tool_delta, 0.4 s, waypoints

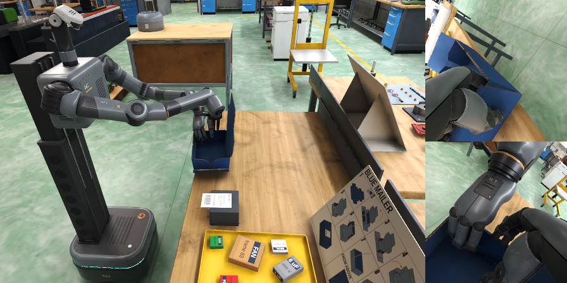R -31 743 1280, -4 100 -1, 0 1 100, 57, tips 17 10 124, 27 83 125, 6 84 124, -16 83 121. L -82 804 1331, 32 95 4, 17 -9 98, 4, tips 17 -45 122, 25 -67 124, 6 -64 123, -14 -61 120. Base. Camera 843, -2 53 85, 100 4 0

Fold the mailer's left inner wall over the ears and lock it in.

R500505501499500501499t500501500i500499500m500500501r500500500 L500500500500500500496t507473485i498519493m500508497r500501499 B500500500
